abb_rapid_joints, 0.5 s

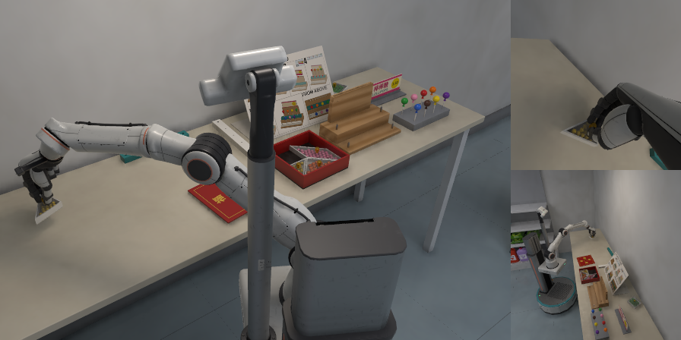R joints -68 45 52 -33 57 16, 404 752 104, 0 1 -100, 71 70 1, 5, tips 21 53 177, 34 80 178, 9 79 177, -15 60 80, -31 59 72. Torso joints 387. Base. Camera -815 257 1045, 81 -9 -58, -11 -99 1
MoveAbsJ [-67.7,45.0,52.3,-33.5,57.0,15.9], vmax, fine, tool0;
g_MoveTo 5.3;
Set_thumb [21.3,52.9,176.6];
Set_index [33.9,79.8,177.9];
Set_middle [9.1,79.2,177.5];
Set_ring [-14.5,60.1,79.8];
Set_little [-31.0,59.4,72.3];
Set_torso [386.7];
Set_base [0.0,0.0,0.0];

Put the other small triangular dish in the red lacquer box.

MoveAbsJ [-67.7,46.1,41.9,-34.8,68.0,8.9], vmax, fine, tool0;
g_MoveTo 0.0;
Set_thumb [22.3,63.8,172.6];
Set_index [32.1,72.8,175.9];
Set_middle [8.3,74.2,175.5];
Set_ring [-14.8,60.7,79.3];
Set_little [-30.4,59.3,72.2];
Set_base [0.0,-0.1,0.0];
